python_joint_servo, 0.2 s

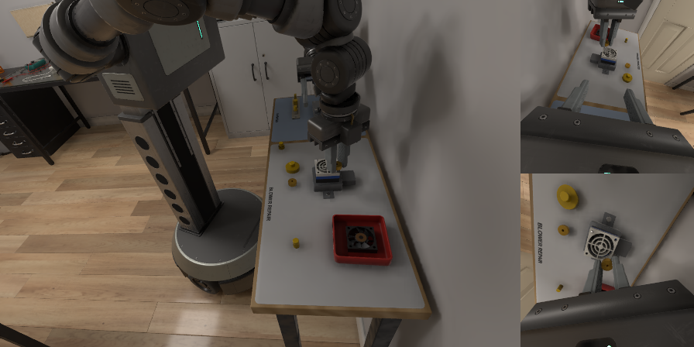R joints 111 13 -128 83 -58 23 -163, 597 -169 73, 0 0 -100, 60 80 0, 19. L joints 58 34 -58 119 -53 -18 -98, 507 15 115, 30 -79 -53, -94 -35 0, 64. Torso joints 692. Base. Camera 693 -612 461, -41 63 -66, 89 43 -15
right.servo_j([1.929, 0.222, -2.242, 1.453, -1.020, 0.410, -2.837])
right.gripper.move(0.019)
left.servo_j([1.021, 0.593, -1.010, 2.081, -0.928, -0.318, -1.708])
left.gripper.move(0.064)
torso.move(0.692)
base.move(0.000, 0.000, 0.000)

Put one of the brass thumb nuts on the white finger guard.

right.servo_j([1.924, 0.219, -2.243, 1.449, -1.018, 0.408, -2.837])
right.gripper.move(0.000)
